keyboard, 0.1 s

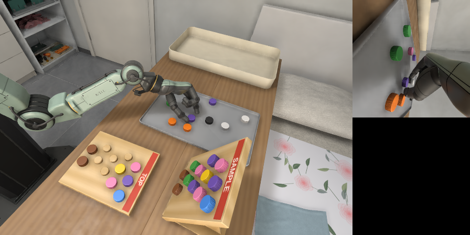R 83 544 482, 54 62 -57, 74 -3 67, 21, tips 19 28 149, 20 85 150, 8 52 89, -13 48 80. Base. Camera 574, 4 76 65, 100 -5 0

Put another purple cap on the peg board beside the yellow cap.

> a1 f1 x8 thumb 0 1 0
